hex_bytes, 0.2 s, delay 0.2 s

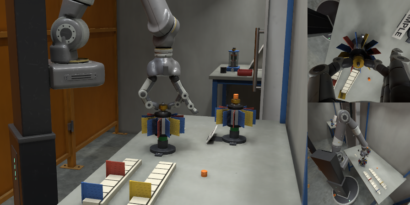R 33 286 1324, 0 100 0, 99 0 11, 26, tips 0 -27 157, 30 102 174, 0 22 159, -30 102 174. Base. Camera 1296, 0 20 98, 100 0 0

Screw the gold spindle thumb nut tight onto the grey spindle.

8067FC8028047FAD8DEDE800800800800800800800800800800800800800800800
